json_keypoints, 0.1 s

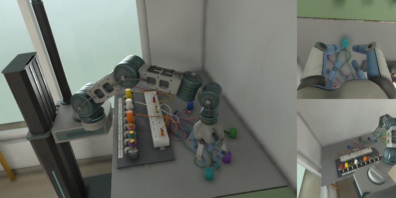R 546 -407 113, -1 1 -100, -71 71 1, 54, tips 0 -37 158, 36 0 158, 0 37 157, -36 0 157. Base. Camera 291 -1046 782, 7 85 -52, 98 -14 -10
{"arm": {"points": [546.5, -408.3, 233.2, 571.7, -433.3, 112.8, 519.4, -380.8, 113.7], "thumb": [0.0, -36.6, 157.7], "index": [36.3, 0.0, 157.7], "middle": [0.0, 36.5, 157.5], "ring": [-36.4, 0.0, 157.2]}, "base": [0.0, 0.0, 0.000]}

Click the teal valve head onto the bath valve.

{"arm": {"points": [550.9, -418.1, 210.9, 577.6, -444.2, 91.0, 524.5, -392.1, 90.9], "index": [35.8, 0.0, 157.1], "middle": [0.0, 37.3, 157.3], "ring": [-36.9, 0.0, 157.3]}}
